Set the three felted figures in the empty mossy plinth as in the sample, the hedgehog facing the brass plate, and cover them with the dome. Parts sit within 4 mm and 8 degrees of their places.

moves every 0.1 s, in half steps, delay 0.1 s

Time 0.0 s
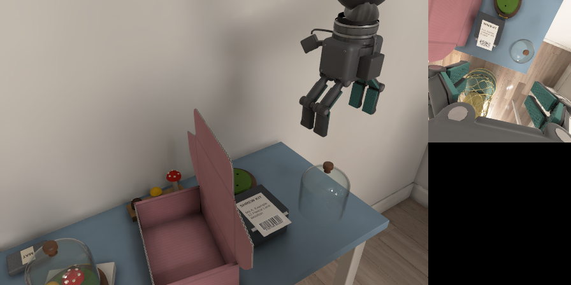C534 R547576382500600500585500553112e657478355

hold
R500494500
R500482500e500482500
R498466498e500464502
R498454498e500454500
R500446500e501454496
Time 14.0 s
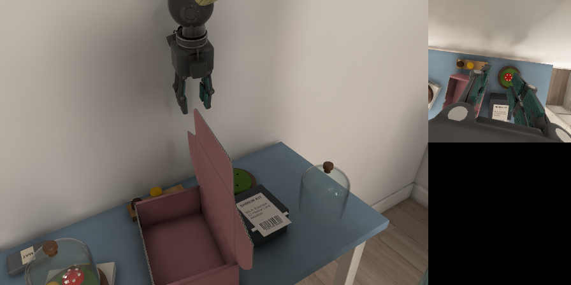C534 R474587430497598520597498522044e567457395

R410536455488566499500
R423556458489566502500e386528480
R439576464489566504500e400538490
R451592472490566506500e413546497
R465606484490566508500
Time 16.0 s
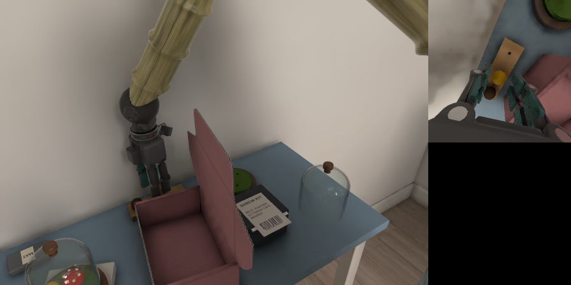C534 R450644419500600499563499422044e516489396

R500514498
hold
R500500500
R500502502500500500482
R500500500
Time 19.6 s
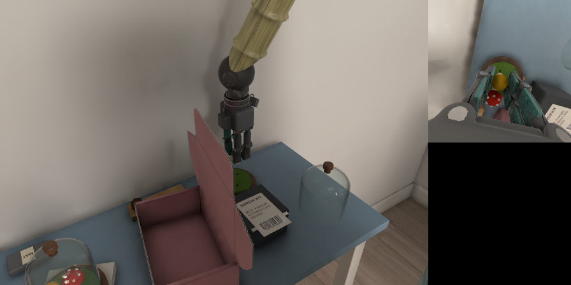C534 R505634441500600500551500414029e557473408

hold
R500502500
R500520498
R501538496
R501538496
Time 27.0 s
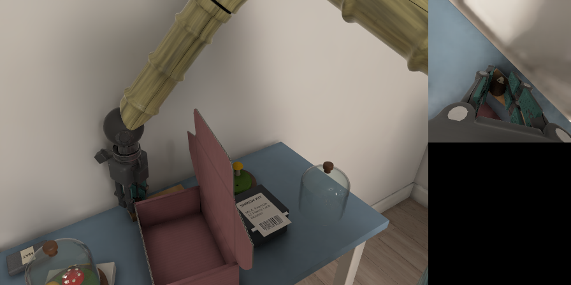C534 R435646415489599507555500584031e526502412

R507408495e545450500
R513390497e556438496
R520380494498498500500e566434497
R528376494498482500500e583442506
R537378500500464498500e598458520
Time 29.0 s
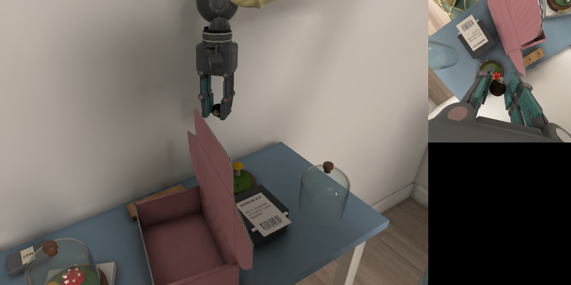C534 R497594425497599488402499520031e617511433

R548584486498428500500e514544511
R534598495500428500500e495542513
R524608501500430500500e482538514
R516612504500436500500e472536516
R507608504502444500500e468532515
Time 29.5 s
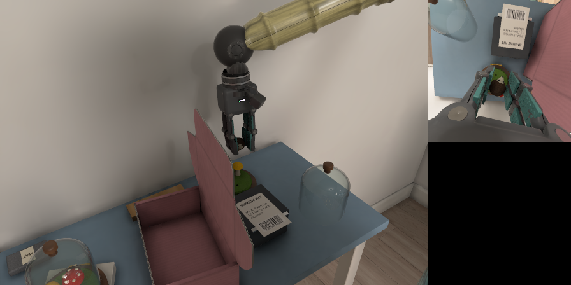C534 R507620424506599488411500455031e615522437

R504586501502462502500e469528511
R502558500500478502500e480522508
R502528498
R500508498502498500500
hold
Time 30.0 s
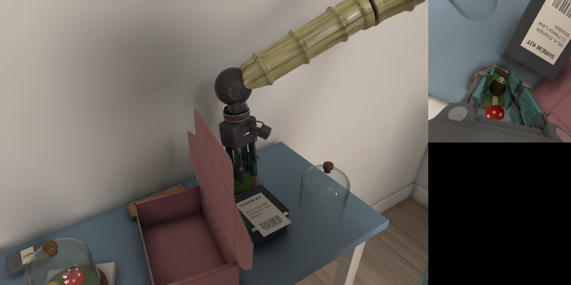C534 R508638425509599490425500434031e610527439

R498498498500500500500
hold
R500500502
R494510509
R489522514
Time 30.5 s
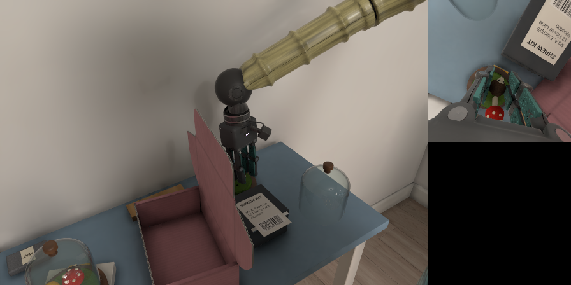C534 R508638425508599490425500434031e609527439

R489528512
R495528505500502500500
R500522500
R500516498
R500514500
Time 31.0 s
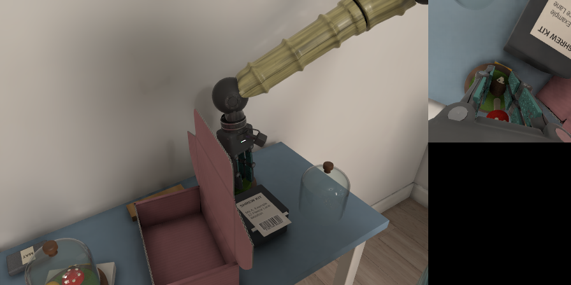C534 R506644427509599490425500434031e606528440

R500514500
hold
hold
hold
hold
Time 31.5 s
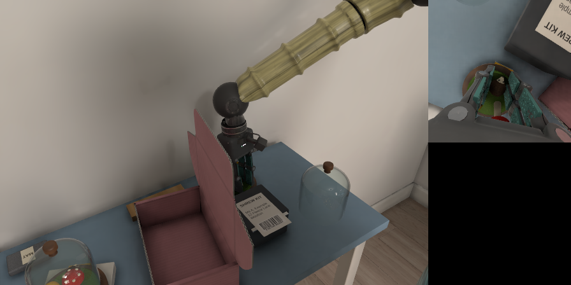C534 R506647427509599490425500434031e605529440

hold
R498500498
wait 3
R498498498500500500513
hold
hold
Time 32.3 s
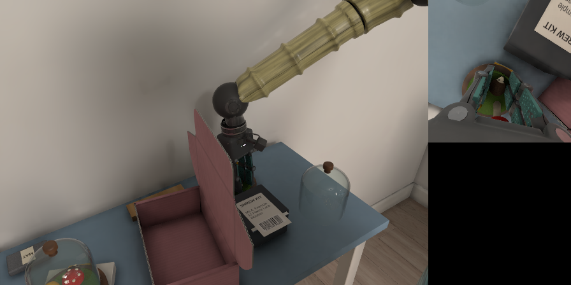C534 R506647427509599490425500434044e604529440

hold
R500500500
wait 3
R500478500e511500498
R500454498
R503428497502500500500
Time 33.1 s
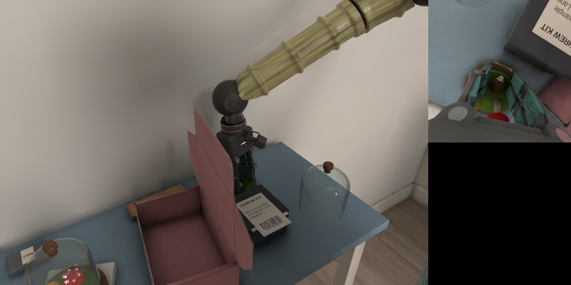C534 R506644427509599490424500434044e605529440

R507408495503502503500e544474487
R520398492503506503500e565478484
R536398488503506503500e578482481
R556408480503506503500e591500478
R574424474503508503500
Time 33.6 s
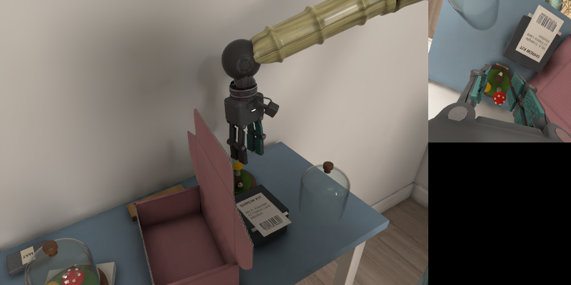C534 R514616424505600493422499438044e626523435

R591448469505508503500
R600470465506508501500
R598488465504508501500
R594500466504506501500
R590506467504504501500
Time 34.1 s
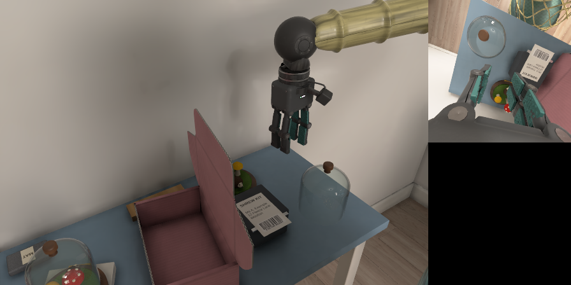C534 R540609416500600498418499443044e659544424

R587508468502504500500
R574512472502504498500e574602447
R554518479
R534518487
hold
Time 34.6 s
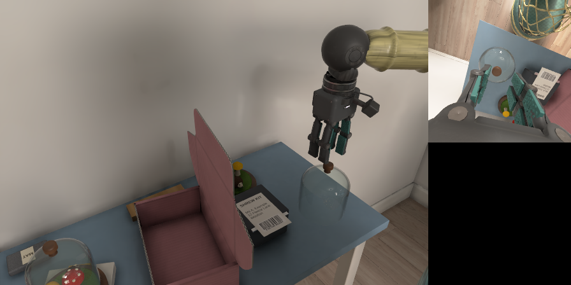C534 R557612410500600500416500445044e676569411

hold
hold
R503514503
R505528503
R503538503
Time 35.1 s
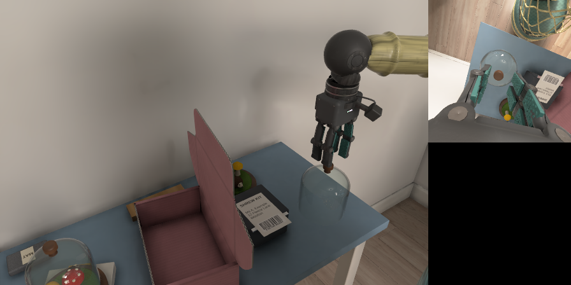C534 R558615410501600500416500446044e677570410

R500540500
R498530498
R500518500
R500508500
hold
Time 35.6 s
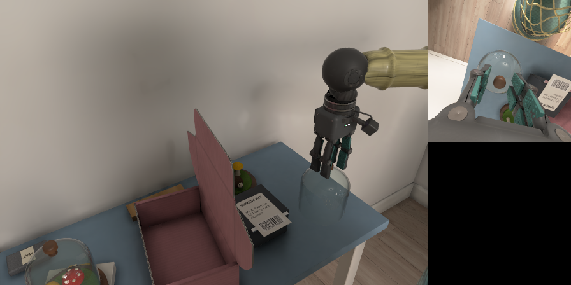C534 R558623410501600500416501445044e677570410

hold
R498500498500500502470
hold
hold
R500498500
hold
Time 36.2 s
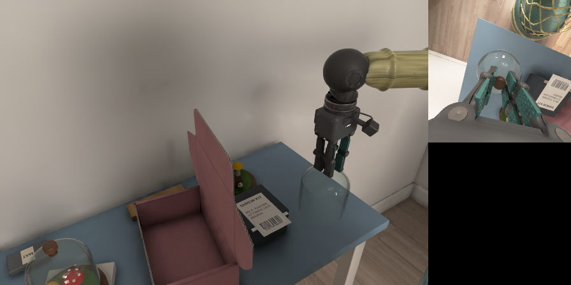C534 R558623410500600500416500445021e678571409

hold
hold
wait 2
R498484498
R498468500
R496446501
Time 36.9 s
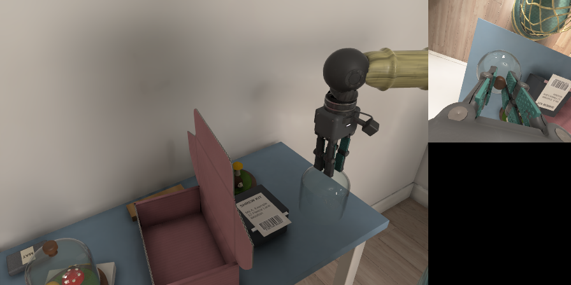C534 R558621410500600500416500446021e678571410

R491428502
R478416507
R464414514
R446422523
R430438529
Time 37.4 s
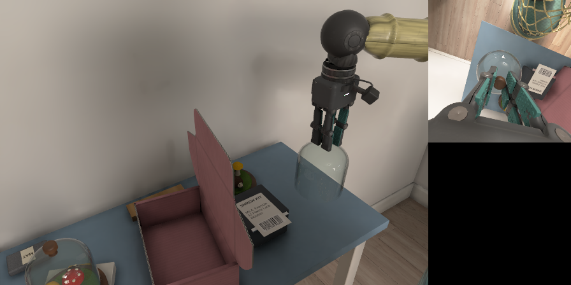C534 R552601413500600499416499445021e669558418

R419456533
R412472535
R410486537502502500500
R407494538
R407498540
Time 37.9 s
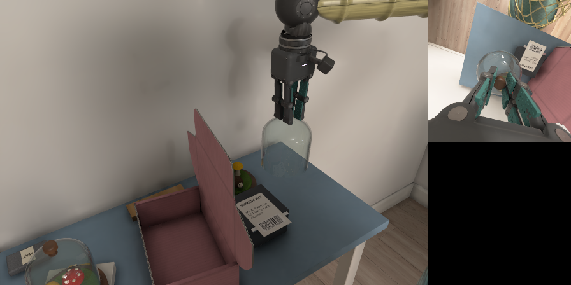C534 R529592423500600500416500446021e646531429

R409500541
R412506537
R416510534
R436514529e431480513
R459514519e455498510
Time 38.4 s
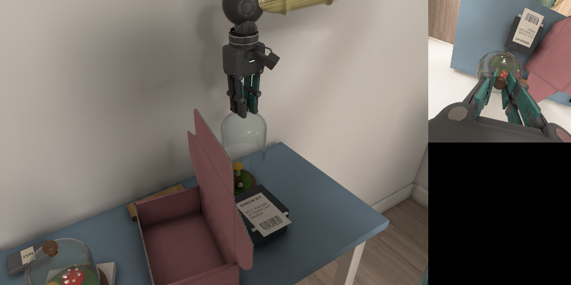C534 R505593433500600499416500446021e622517434

R482510508e476502505
R496504501
hold
hold
hold
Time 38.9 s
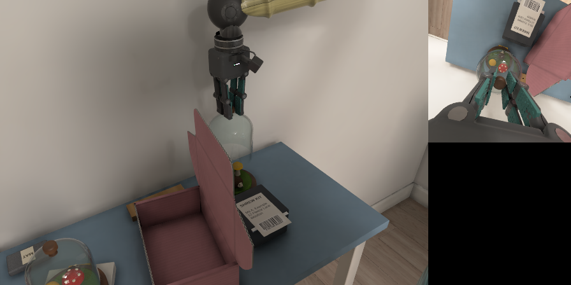C534 R501595435500600500416500446021e620517434

R502518500498500500500
R504540501494500499500
R502564500
R500574500
R500566498e490522508
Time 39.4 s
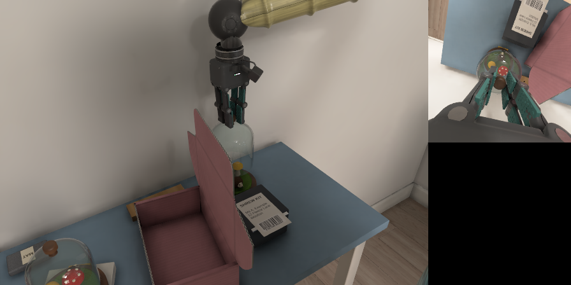C534 R502606435500600497416499446021e618521436

R500546498e492518506
R500522498e495510503
hold
hold
hold
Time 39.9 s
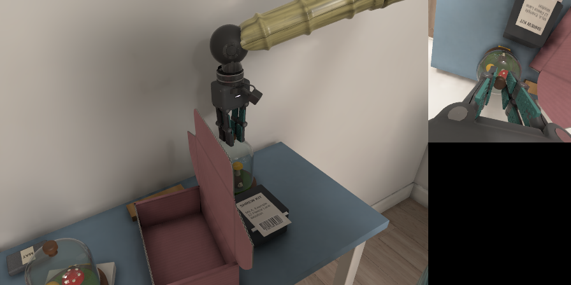C534 R502615436500600497416499446021e617523437

hold
R500500498
R498504498
R498508498
R500508498
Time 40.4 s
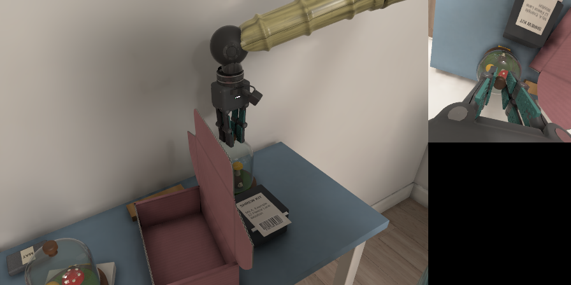C534 R502616435500600497416499446021e616523437

R500508498
R500506498
R498506498
R498506498
R500504500
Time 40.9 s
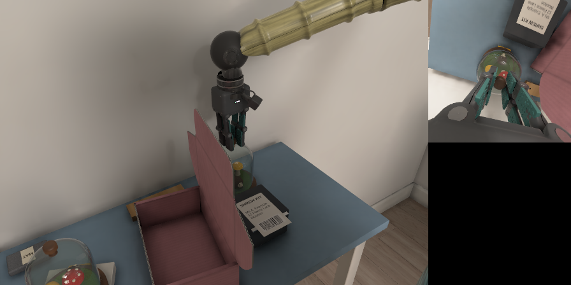C534 R502619435500600497416499446021e616524437

R500506500
R500498500
hold
hold
hold
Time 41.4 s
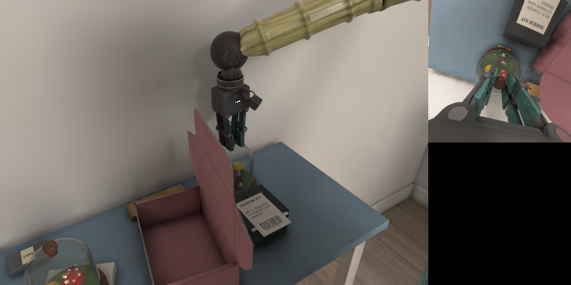C534 R502619435500600497416499446021e616524437

hold
hold
R500500500500500500535
hold
hold
hold
